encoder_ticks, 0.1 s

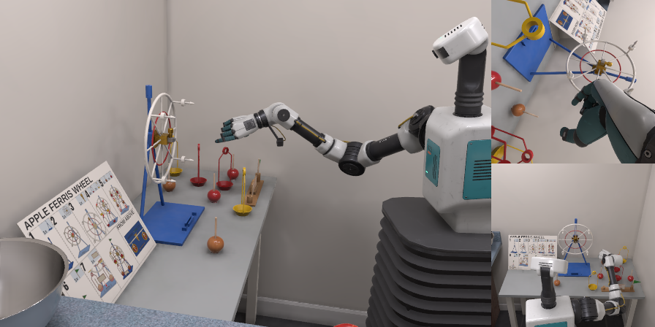R joints 39 44 91 55 -55 -81, 662 -487 247, 76 -45 -48, 51 86 2, 30, tips 15 16 124, 15 78 125, 7 44 74, -10 40 66, -22 39 60. Torso joints 258. Base. Camera 604 1148 738, -2 -94 -34, -100 0 4
2486,2548,3081,2671,1421,1128,30,15,16,124,15,78,125,7,44,74,-10,40,66,-22,39,60,258,0,0,2048

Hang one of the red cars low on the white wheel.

2451,2619,3030,2730,1452,1137,30,15,16,124,15,78,125,7,44,74,-10,40,66,-21,39,60,258,0,0,2048
